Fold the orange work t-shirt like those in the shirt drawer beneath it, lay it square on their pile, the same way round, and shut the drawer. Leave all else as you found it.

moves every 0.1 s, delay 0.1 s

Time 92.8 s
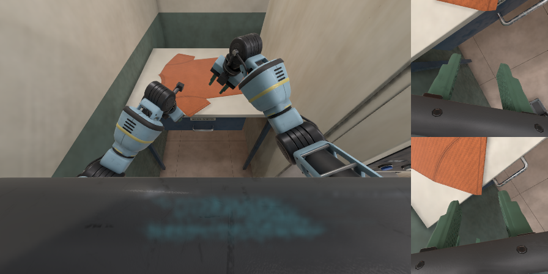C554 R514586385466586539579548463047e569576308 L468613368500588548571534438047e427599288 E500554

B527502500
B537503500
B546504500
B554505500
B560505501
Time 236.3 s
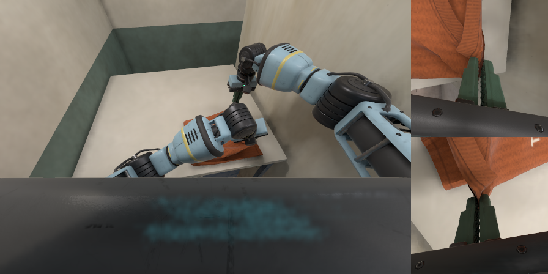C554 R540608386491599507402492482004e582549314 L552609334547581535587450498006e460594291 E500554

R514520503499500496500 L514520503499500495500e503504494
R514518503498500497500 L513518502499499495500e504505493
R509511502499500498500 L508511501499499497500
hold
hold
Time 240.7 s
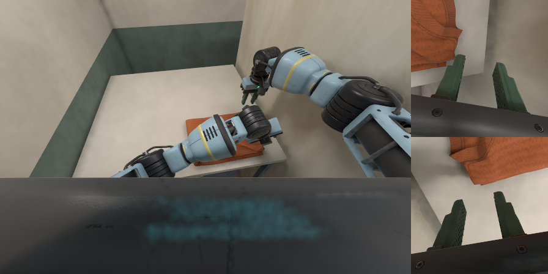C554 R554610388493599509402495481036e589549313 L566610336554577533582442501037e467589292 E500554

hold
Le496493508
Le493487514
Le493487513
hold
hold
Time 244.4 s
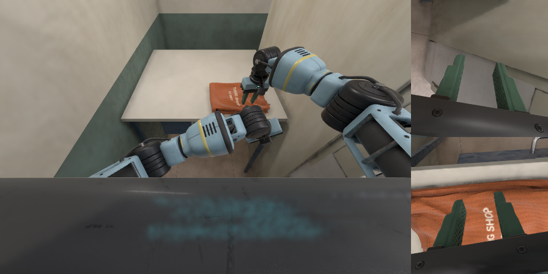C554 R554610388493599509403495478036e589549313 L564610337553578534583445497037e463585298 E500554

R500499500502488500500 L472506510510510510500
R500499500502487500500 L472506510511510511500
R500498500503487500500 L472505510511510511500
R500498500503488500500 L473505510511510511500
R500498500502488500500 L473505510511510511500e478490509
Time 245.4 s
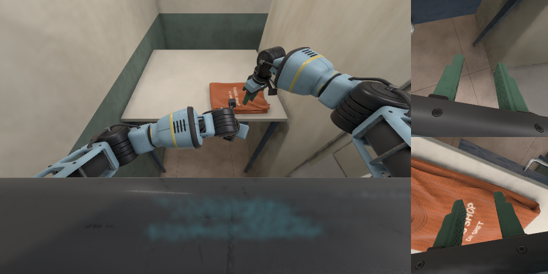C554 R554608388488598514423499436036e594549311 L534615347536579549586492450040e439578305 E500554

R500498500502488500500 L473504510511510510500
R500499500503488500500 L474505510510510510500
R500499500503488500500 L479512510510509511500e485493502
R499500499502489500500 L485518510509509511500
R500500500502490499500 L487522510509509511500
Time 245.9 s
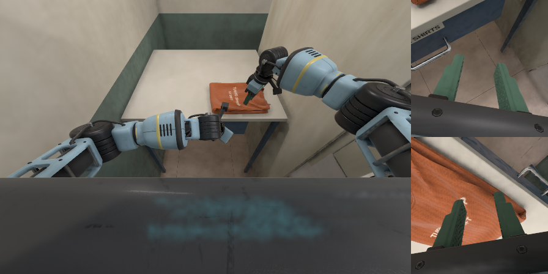C554 R553607388485598515439503421036e596549311 L521620353530576558574520436040e430574306 E500554

R500500500502490499500 L487522510509509511500
R499500500503490499500 L487521509509508511500
R499500500503490499500 L487520510509508510500
R500501500502490498500 L487521509509509510500
R500500500502490499500 L486522509509509511500
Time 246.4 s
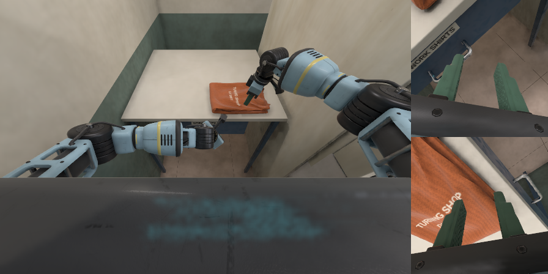C554 R553607388484597517455508411036e597549310 L514632358525571566556545430040e428576305 E500554

R499500500502489499500 L487521509509509511500e498500500
R499500500502489499500 L488521510509508510500
R499500500503490499500 L488521510509508510500
R499500500503490499500 L487521509508509511500
R499500500502490499500 L487520509509509511500
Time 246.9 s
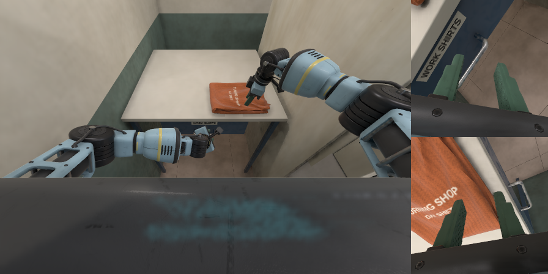C554 R553607388482597519474514404036e599549309 L507644363523564573533565432040e427577304 E500554

R499500500502490499500 L488520509509509510500
R500500500503490499500 L488521509509509510500
R500500500503490499500 L488520509509509511500
R500500500502490499500 L488521508509508511500e505505497
R499500500502490499500 L489519508508508510500
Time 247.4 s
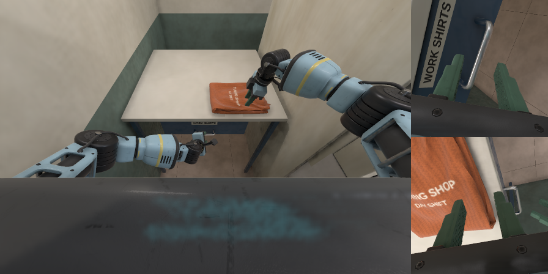C554 R552607388480596519493518402036e599550309 L500655368523556579507580441040e428581302 E500554

R499500500501494499500 L493511506505505506500
L497504502
hold
hold
L504508511
L508516523
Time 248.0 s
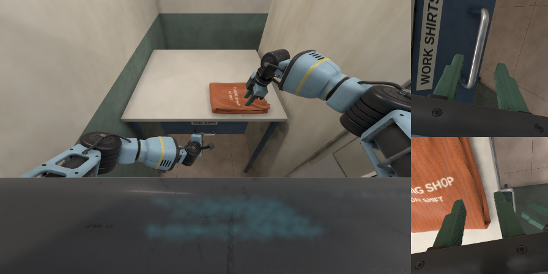C554 R552607388480596519499519402036e599550309 L498658370524554581500583444040e431583302 E500554

L509519528
L508516526
L505509516
L502503505
hold
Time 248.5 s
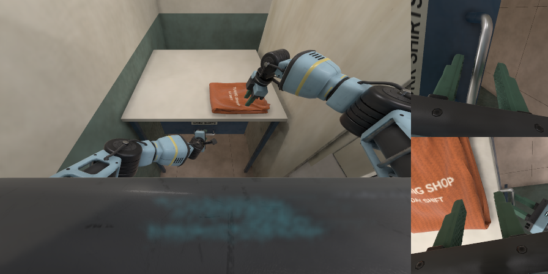C554 R552607388480596519499519402036e599550309 L502666381524554581500583444040e444587299 E500554

hold
L500500500500500500461
hold
hold
hold
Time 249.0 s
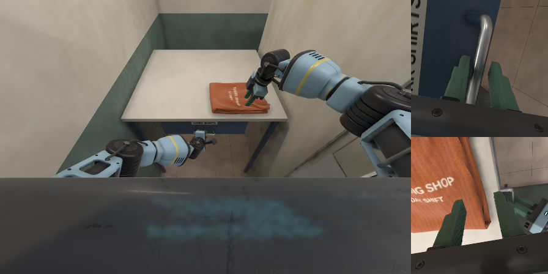C554 R552607388480596519499519402036e599550309 L502666382524554581501583445012e444587299 E500554

hold
hold
hold
hold
L499502485
L499503472e481500501
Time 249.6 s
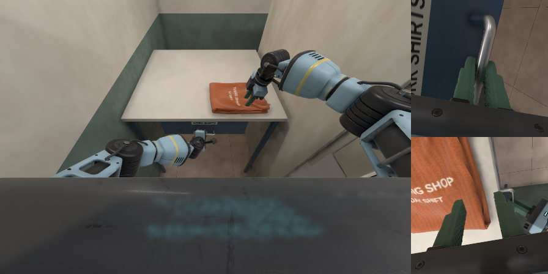C554 R552608388480596519499519402036e599550309 L502666381524554581501583445012e442587299 E500554

L499503465e481500500
L499503467
L499503467
L499503467
R500500500 L499503467
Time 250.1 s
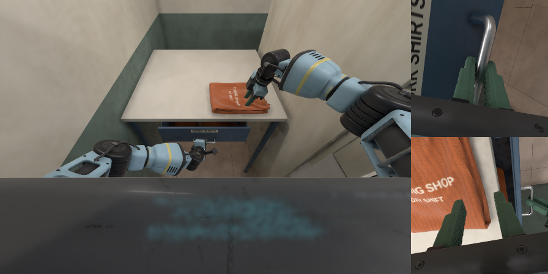C554 R552607388480596519499519402036e599550309 L502665364524553581501583445012e433588298 E500554

L499503467e490504496
L499503466e491504496
L499503466e491505494
L499503466e492506493
L499503466e493507492
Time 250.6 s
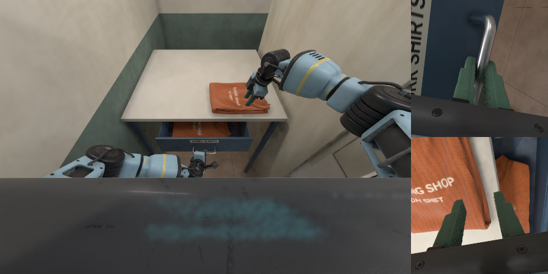C554 R552607388480596519499519402036e599550309 L502665346524553581501583445012e428591295 E500554

L499503466e494508492
L499503466e495508492
L499503465e496508492
L499503465e497508491
L499503466e497509490
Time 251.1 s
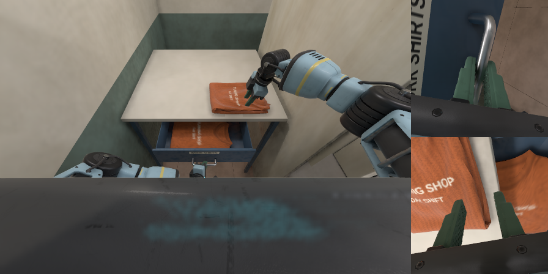C554 R552607388480596519499519402036e599550309 L503665329524553581501583445012e426595290 E500554

L498503467e498509490
L498503471e498508492
L498503477e499506493
L498503480e499505494
L498503480e500505494
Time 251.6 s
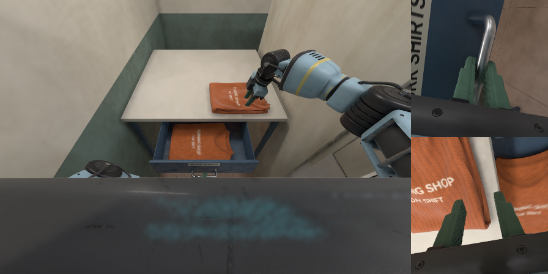C554 R552607388480596519499519402036e599550309 L503665315524553581501583445012e425599286 E500554

L499503480
L498503481
L498503487
hold
L498503498
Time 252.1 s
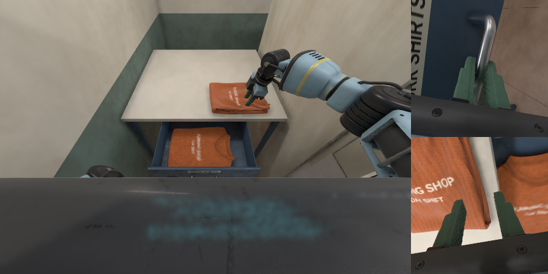C554 R552607388480596519499519402036e599550309 L503665308524553581501583445012e425601284 E500554

hold
hold
L498503494
L498503490
L498503487
L498503487
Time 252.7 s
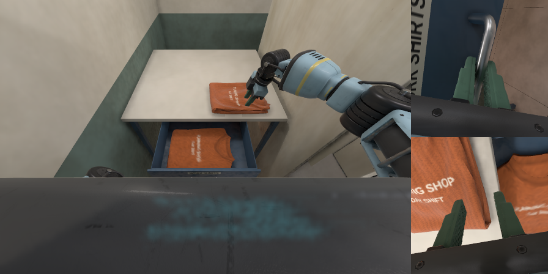C554 R552607388480596519499519402036e599550309 L503665305524553581501583445012e425602283 E500554

L498503488
L498503489
L498503492
hold
hold
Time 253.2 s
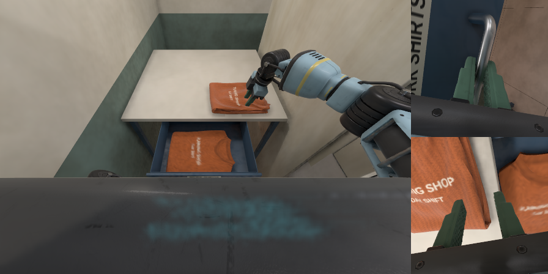C554 R552607388480596519499519402036e599550309 L503665302524553581501583445012e425603281 E500554

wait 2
Re499511498
Re498518497
Re497519497
R499500500e495517498
Re494517498
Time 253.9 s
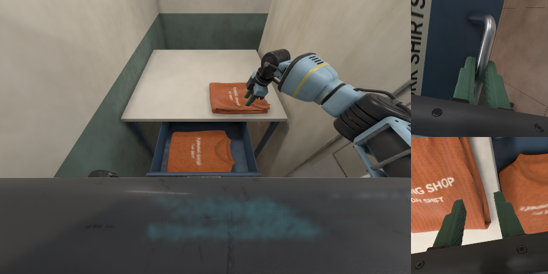C554 R552607388480596519498519402036e598557308 L503665302524553581501583445012e425603281 E500554

Re493517497
Re492517497
R499500500e491516498
Re490516498
Re489516498
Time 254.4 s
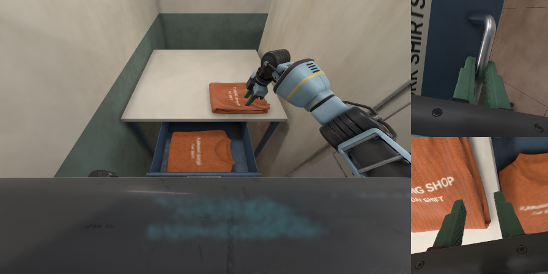C554 R552607388480596519498519402036e593566307 L503665302524553581501583445012e425603281 E500554

Re488514498
Re487514498
hold
hold
R500500500
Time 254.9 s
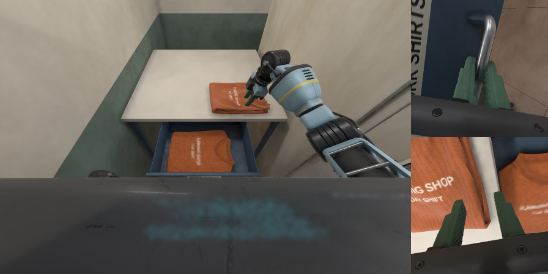C554 R552607388480596520498520402036e589572306 L503665302524553581501583445012e425603281 E500554

hold
hold
L498503498499500500524
hold
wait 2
L500499498
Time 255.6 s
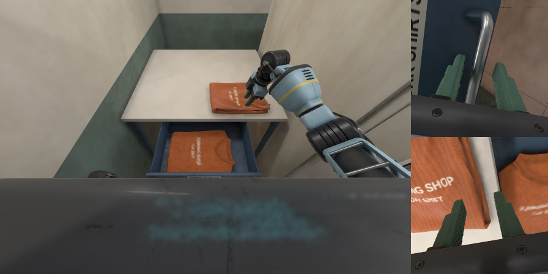C554 R552607388480596520498520402036e589571306 L503666301524554581501583444036e425603281 E500554

L498495492e500498501
L496492487
L496491485
L498492486500502500500
L508494490500506498500
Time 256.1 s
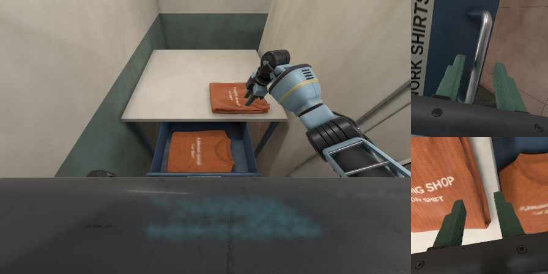C554 R552607388480596520498520402036e589571306 L501663296524554580501583444036e423603281 E500554

R500500500 L517497494500510495500
L520498495500511494500
L520498496500512495500
L520497496500512495500e499498503
L519497495500512494500e497500499
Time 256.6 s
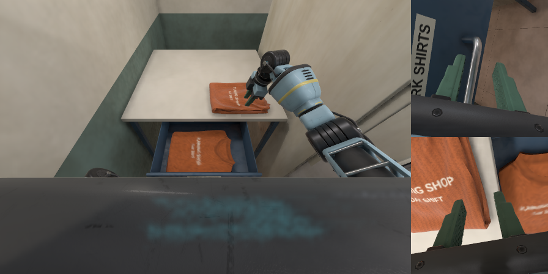C554 R552607388480596520498520402036e589572306 L510661293543551574497583444036e424601283 E500554

L519498494500511494500
L519497495500511495500
L520497494500512495500
L516496497499511497500e498497503
L505489504497506503500e491493505
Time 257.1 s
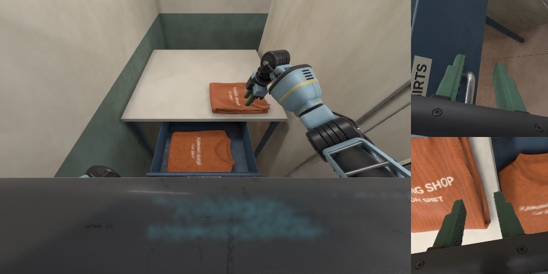C554 R552607388480596520498520402036e589572306 L521659290563546563494584446036e423600284 E500554

L495483510495502509500
L492480513494500511500
L492481513494500512500
L491481512495500512500
L491481512495500512500
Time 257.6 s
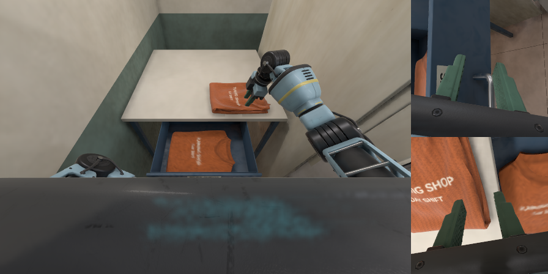C554 R552607388480596520498520402036e589572306 L518650296556562556478575438036e421590294 E500554

L491481512494500512500
L491480512494500512500e506471522
L491480512494500512500
L491481513495500511500
L491484516498501508500
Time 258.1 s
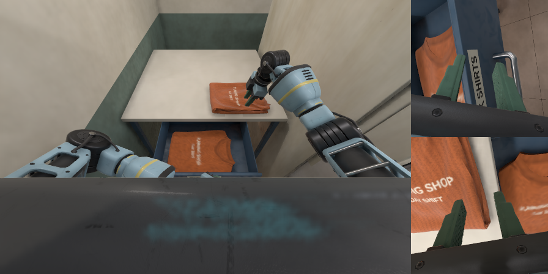C554 R552607388480596520498520402036e589572306 L513639302541578548463562431036e423575304 E500554

L490486519501502506500
L489488521502502504500
L490487522503502504500
L490487522503501504500
R499501499500499499503 L491488522501500503503
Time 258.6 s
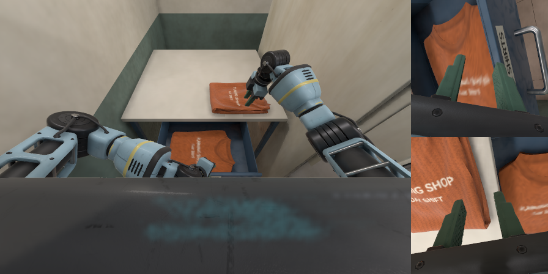C554 R552607388480596520498520402036e589572306 L508631313534581549454559434036e419564308 E500554

R497503499500498498500 L490492525498495502500e494482504
R495504498501498498500 L489494528495490502500
R494505498501498498500 L489495529494488501500
R495506497500497497505 L490495528494488501505
R494505498500497497500 L489495528494488501500
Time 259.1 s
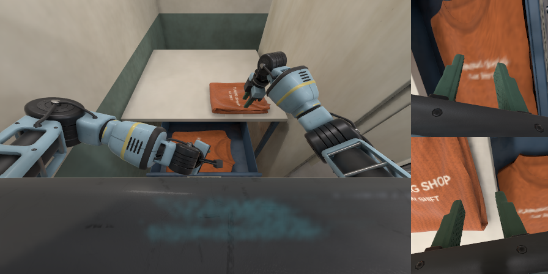C554 R550609387483597520502520402044e588573306 L502627327525585547462553424044e416557309 E500554

R494505498501497497500 L489494528494488501503
R494505498501497497500 L489494528494488501500
R494505497501497497505 L489495528494488501500
R494505497501498497500 L490495528494488501500
R495505498500498497503e494504499 L490494528494488501505
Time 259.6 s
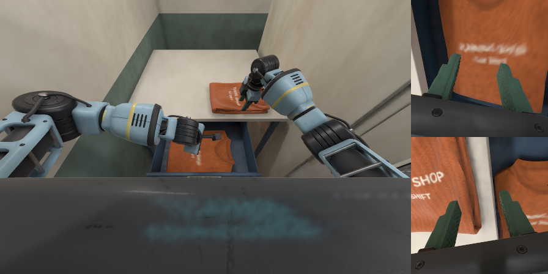C554 R547612386488597520509522403049e586574306 L496624342513590541481543412047e416553310 E500554

R495505498500497497500 L490494528494488501500
R494506497500497497500 L490494528494488501503e508492504
R494505497501497498500 L489495527494488502500
R494505498501497498505 L489494527494488502500
R495505498500498497500 L490494527494488501500
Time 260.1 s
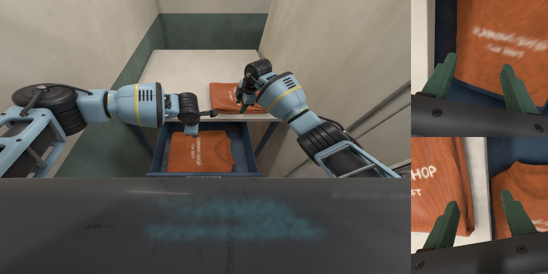C554 R544615384491597521515522404057e584576305 L490621357502595532501532405055e421550312 E500554

R494505498500498497503 L490494528494488501505
R495505498501497497500 L490494528494488501500
R495505498501497497500 L491495524495490501500
L496497513
L499500503500498500500
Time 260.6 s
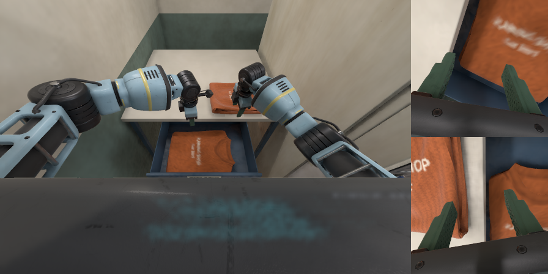C554 R541618383496598521521522405060e582576305 L485618371496598521520521404060e428549313 E500554

hold
hold
R500500500 B502499498
B511496486
L500500501 B524492468
